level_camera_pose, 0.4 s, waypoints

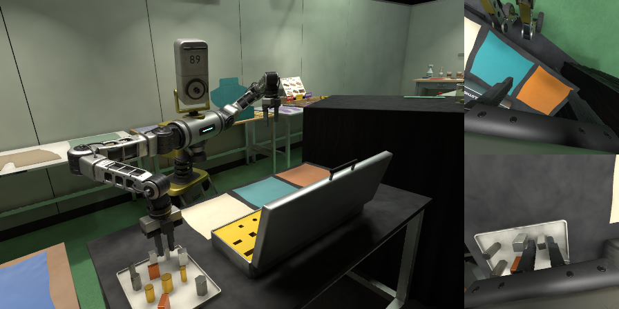R -231 516 696, 0 100 0, 77 0 64, 24. L 180 275 1342, 0 100 0, 53 0 85, 110. Base. Camera 557, -2 31 95, 100 6 0
R442629424500600500577500564024 L545569585500600500553500585110 B500500500

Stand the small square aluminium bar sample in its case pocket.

R442630424500600500577500564024
